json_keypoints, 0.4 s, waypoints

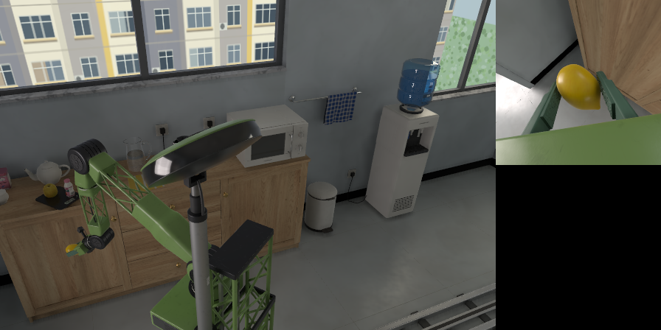R 894 52 143, 80 21 -56, 26 -97 0, 62. Base. Camera -650 919 1568, 43 -74 -51, -86 -51 1
{"arm": {"points": [797.5, 26.9, 210.3, 883.2, 91.9, 143.1, 904.2, 12.9, 143.2]}, "base": [0.0, 0.0, 0.000]}

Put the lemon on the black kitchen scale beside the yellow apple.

{"arm": {"points": [797.4, 26.3, 210.7, 883.7, 88.6, 143.7, 903.3, 15.2, 143.7]}, "base": [4.9, 5.0, 0.005]}
